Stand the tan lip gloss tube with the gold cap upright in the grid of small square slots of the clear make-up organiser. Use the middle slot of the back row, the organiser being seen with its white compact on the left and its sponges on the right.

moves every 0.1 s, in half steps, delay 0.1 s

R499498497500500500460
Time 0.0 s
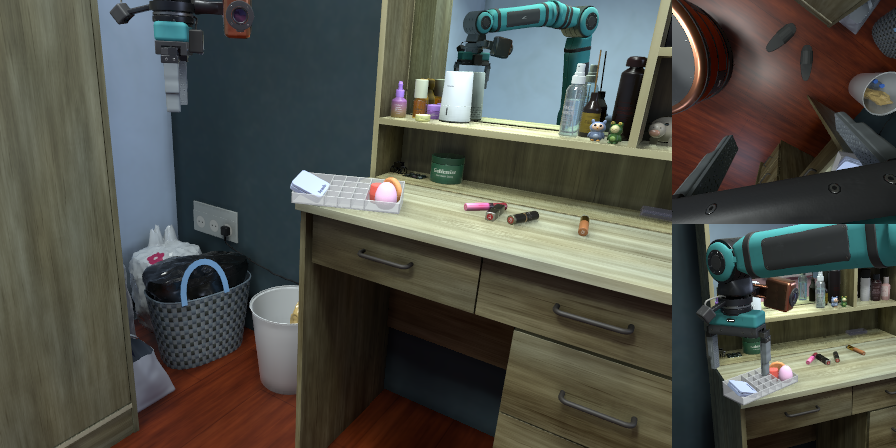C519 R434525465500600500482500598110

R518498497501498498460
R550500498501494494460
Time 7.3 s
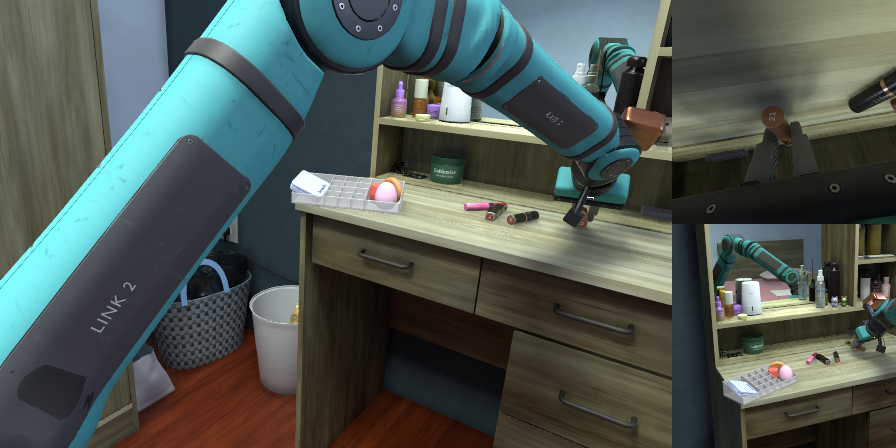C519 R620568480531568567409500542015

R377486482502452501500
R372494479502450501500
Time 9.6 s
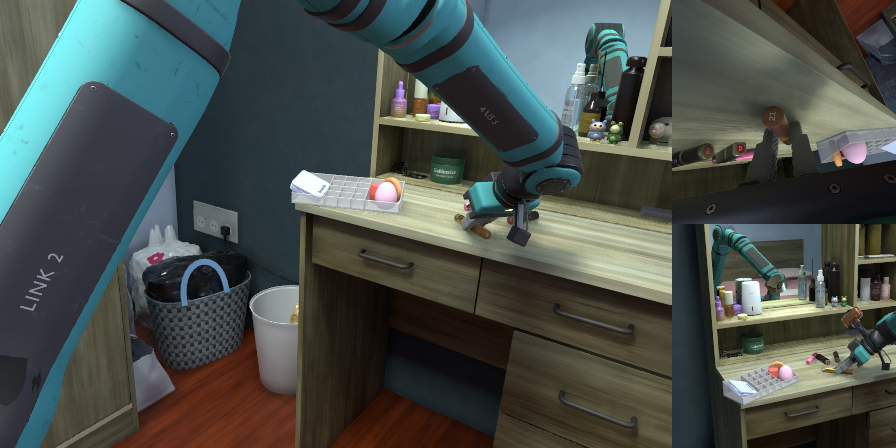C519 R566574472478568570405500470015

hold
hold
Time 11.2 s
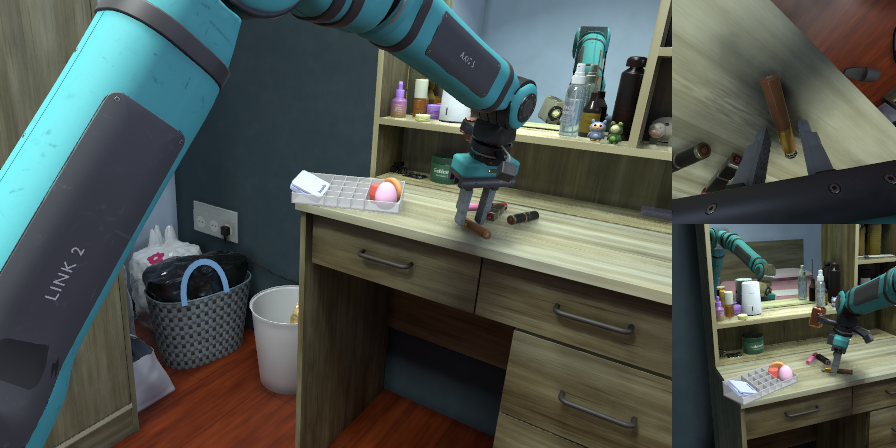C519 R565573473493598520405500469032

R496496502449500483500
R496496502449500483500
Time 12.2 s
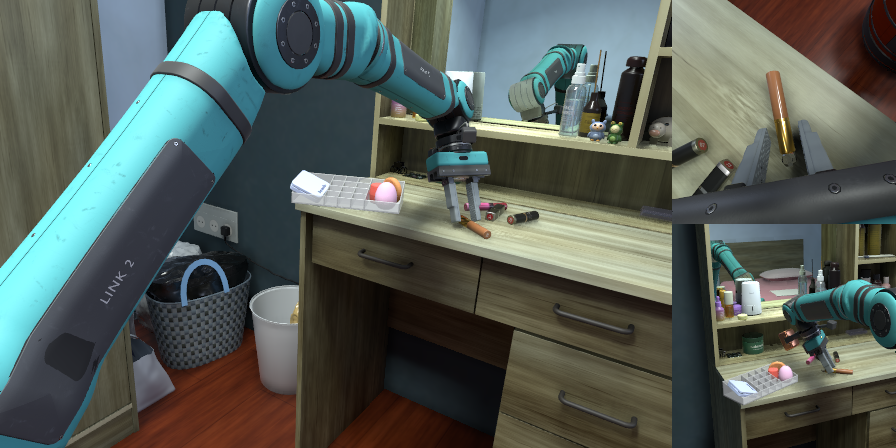C519 R565573475516585450405500470032

R497498501475500491500
hold
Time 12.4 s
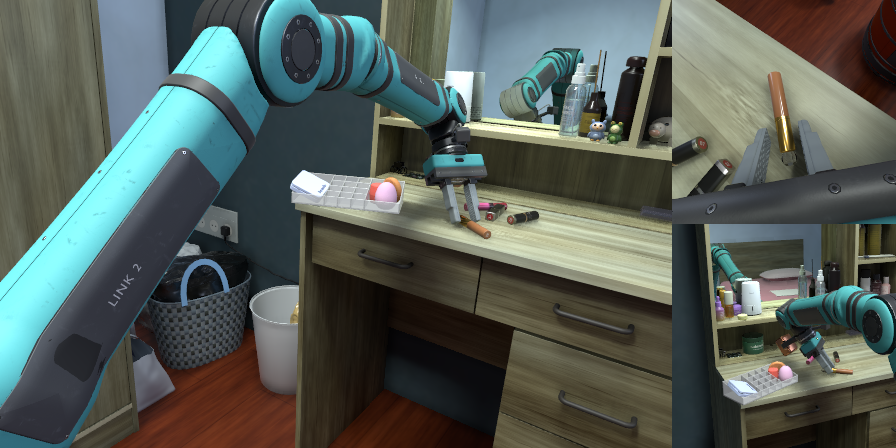C519 R565573475518581444405500470032

hold
hold
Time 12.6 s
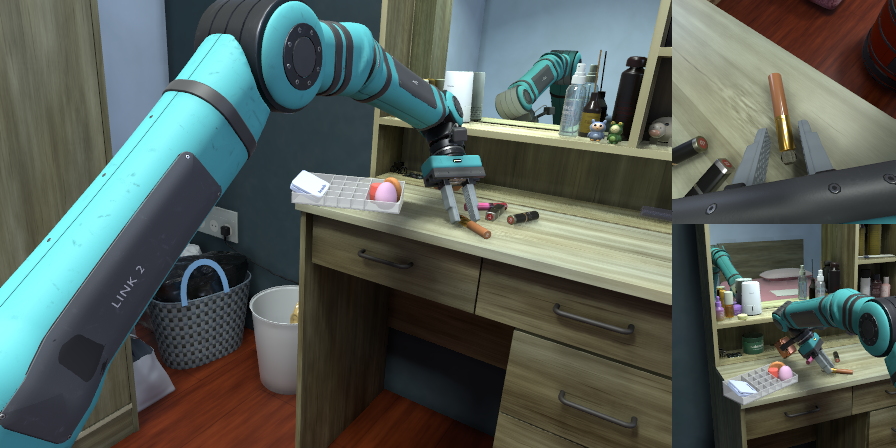C519 R565573476519577440405500470032

hold
hold
R498496499500500500468
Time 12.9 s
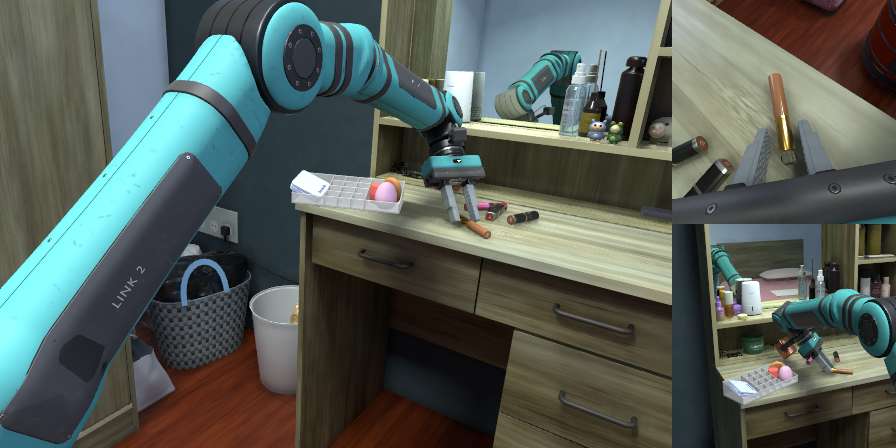C519 R565573476520577439405500470032

hold
hold
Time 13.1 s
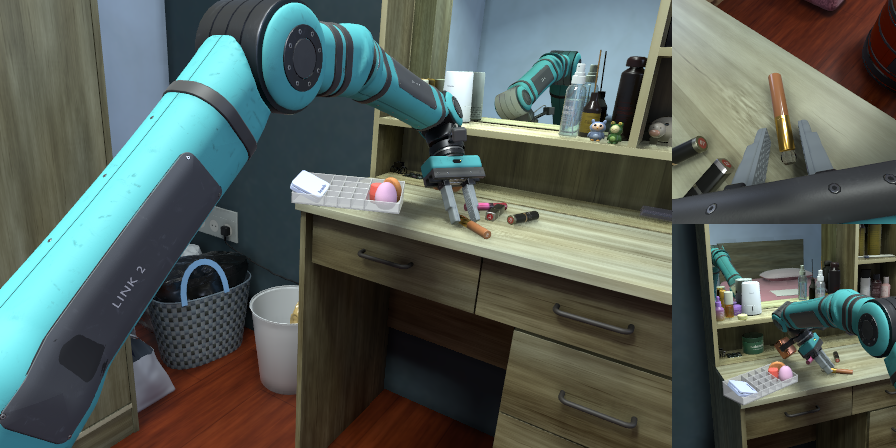C519 R565573476520577439405500470029

hold
hold
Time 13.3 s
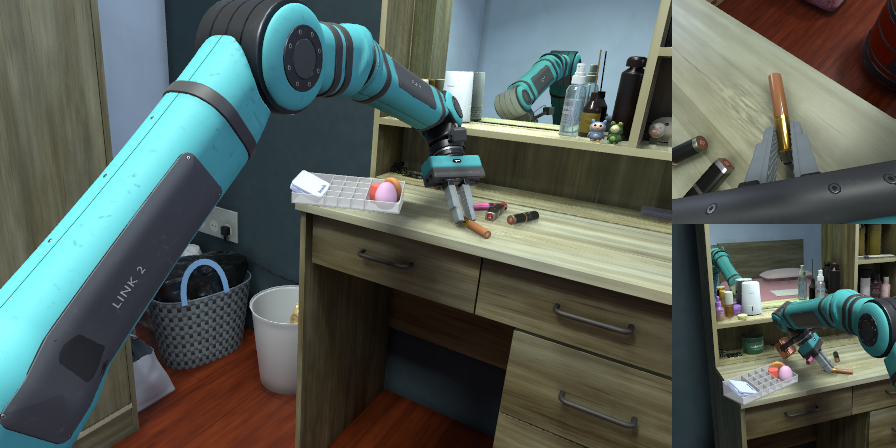C519 R565573476520577439405500470016

hold
R497466501506502501500
R495434504514504504500
R489402510526508507500
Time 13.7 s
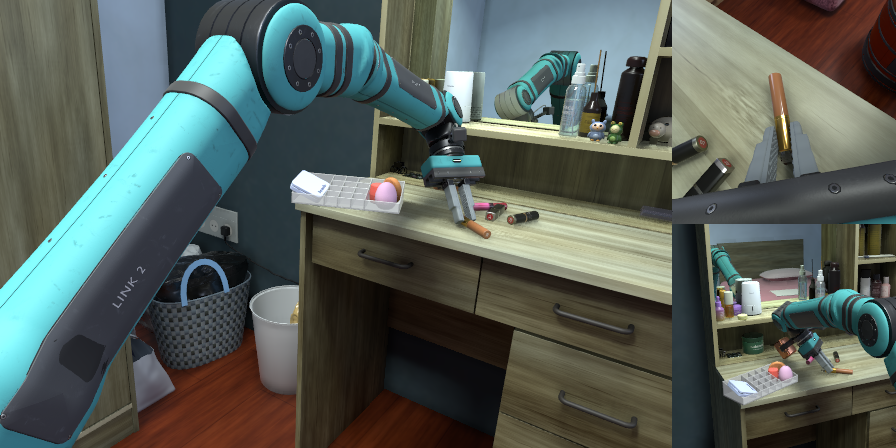C519 R565573476519577439405500470015

R484392518536510511500
R477394526542514512500
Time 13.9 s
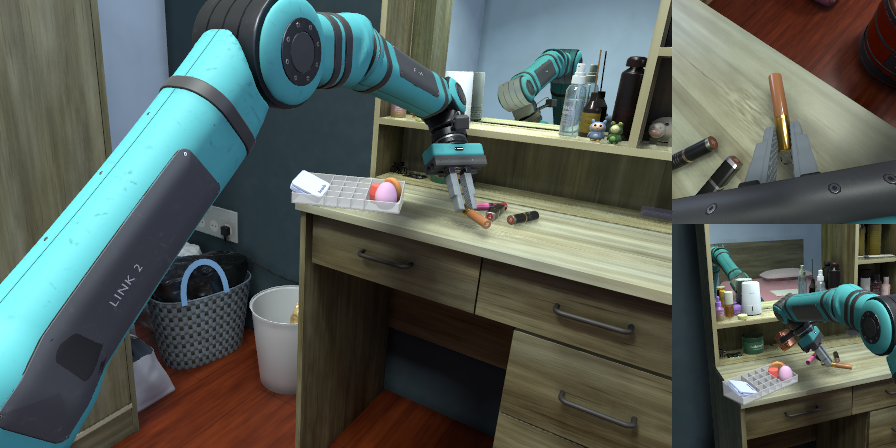C519 R564566477517581443404500471015

R470404533546514512500
R461416537549514512500
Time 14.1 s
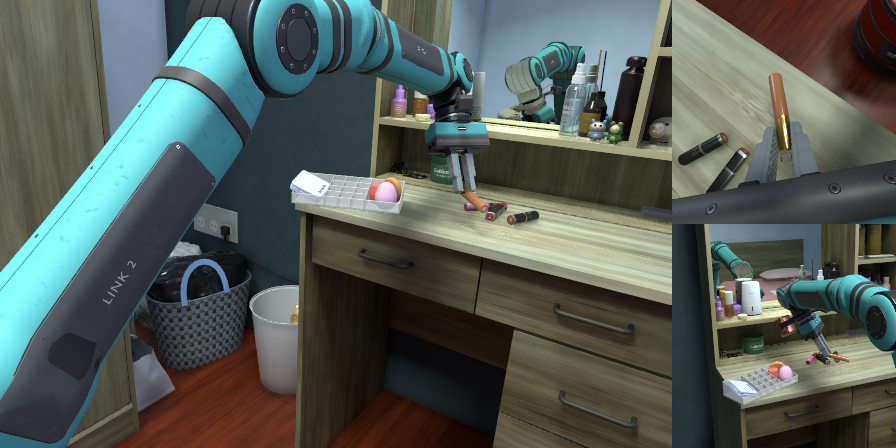C519 R563558479513587452403500475015

R453424541550514510500
R449434544550514510500
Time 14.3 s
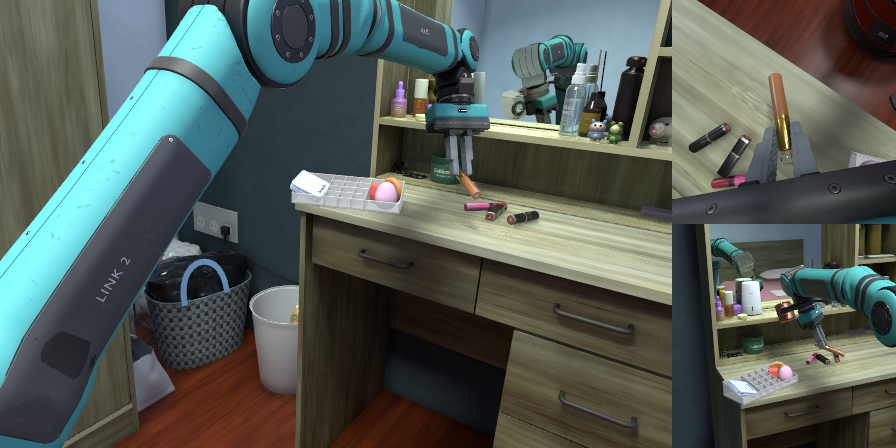C519 R560551482508593464402500479015

R444442548550516510500
R442450548551516508500
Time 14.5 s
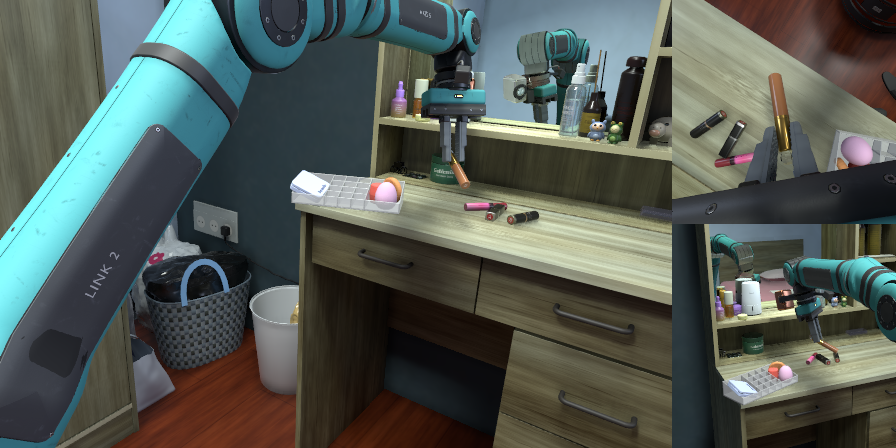C519 R556545485505597476402501482015

R438456551550516507500
R433460550551514506500
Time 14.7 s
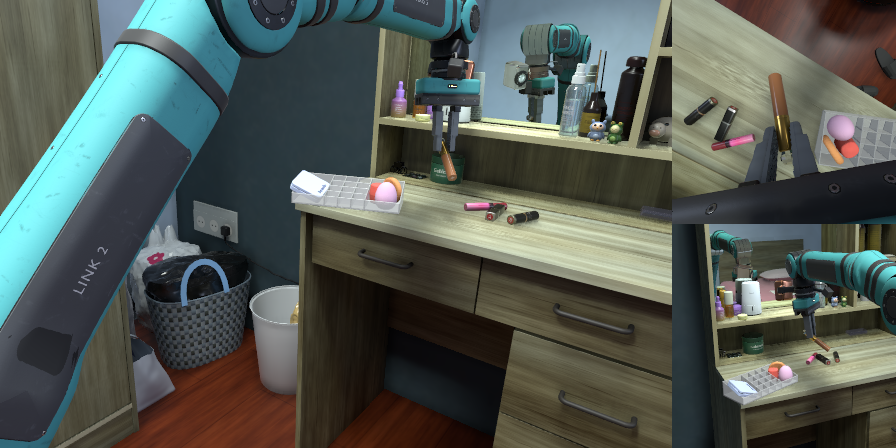C519 R553542488502599486401500486015

R430466553552514504500
R425472552552514504500
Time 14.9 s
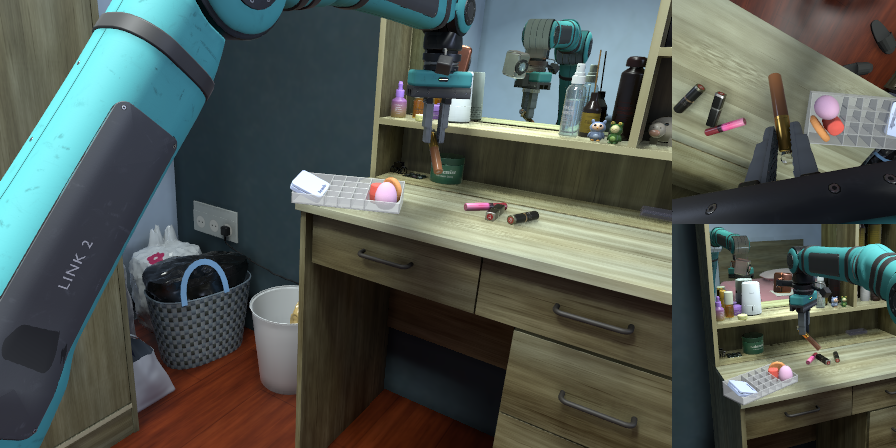C519 R547538493500600503400500491015

R422476553553516502500
R420484554551516501500
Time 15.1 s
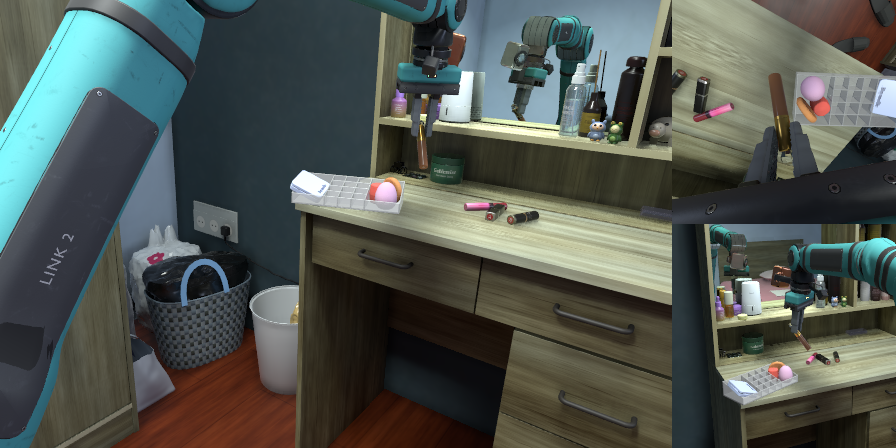C519 R543536497500599514400500494015

R421488552551516501500
R419496551550514498500
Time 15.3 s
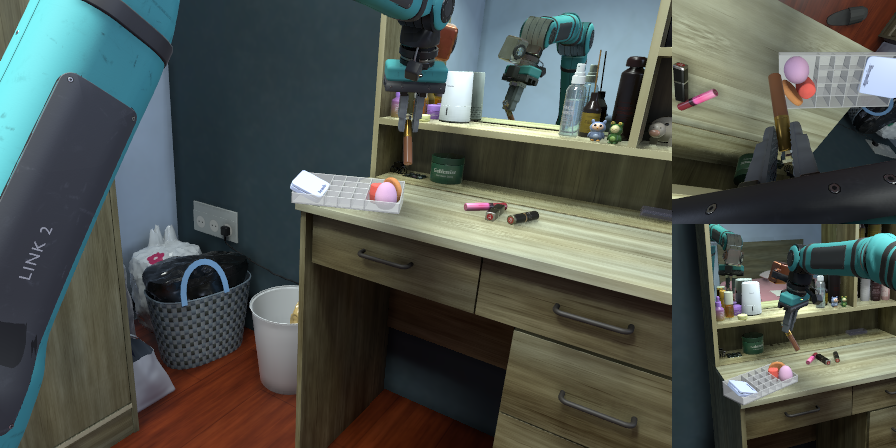C519 R535535503500595531400500499015

R418500548550514498500
R419508546552514497500
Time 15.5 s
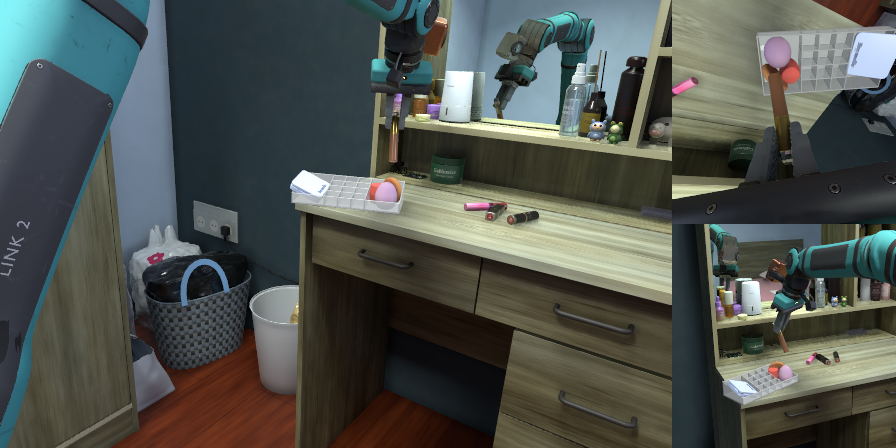C519 R529534507502590543400500504015

R423514541549514497500
R432522533545514495500
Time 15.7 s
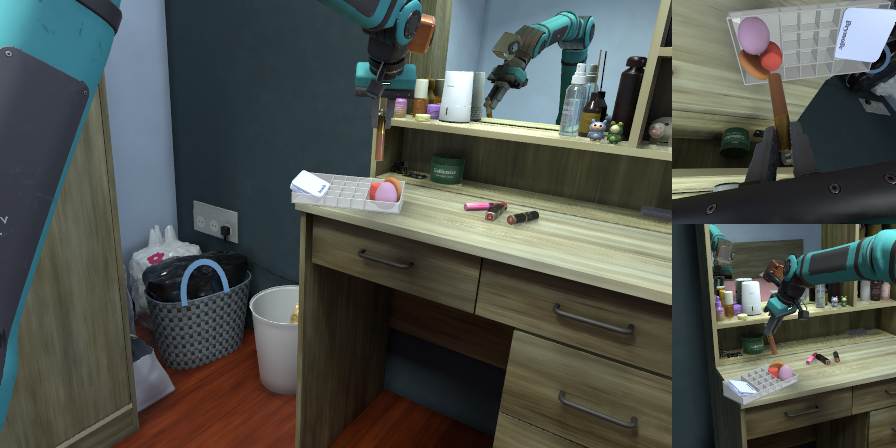C519 R523534511504583555400500507015

R446526523540512497500
R459532512531510496500
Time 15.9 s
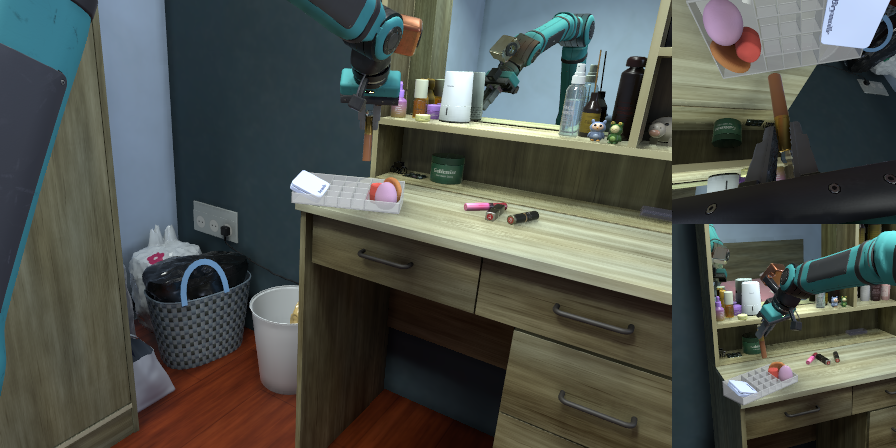C519 R517536514508575566401500511015

R472532506521506497500
R483524504
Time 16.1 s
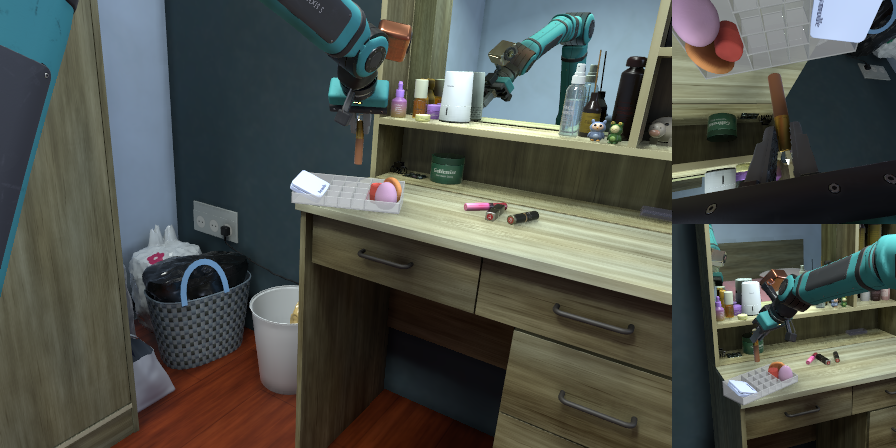C519 R513539516510568572401500514015

hold
R496504500
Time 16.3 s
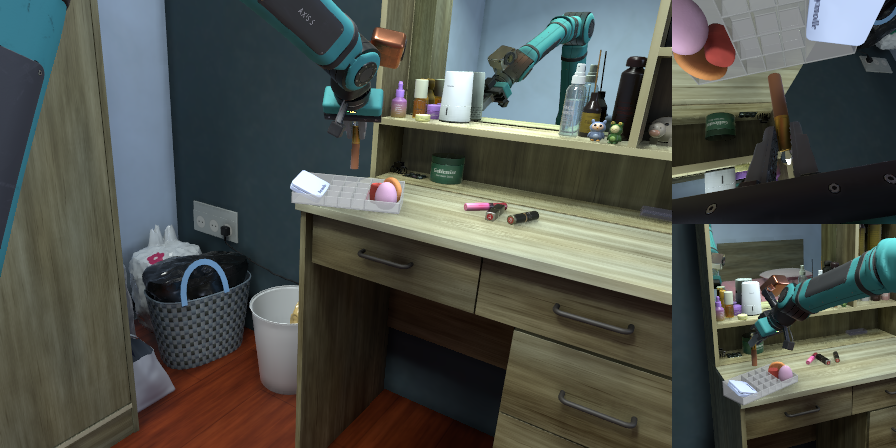C519 R512541517512565575401500516015

hold
hold
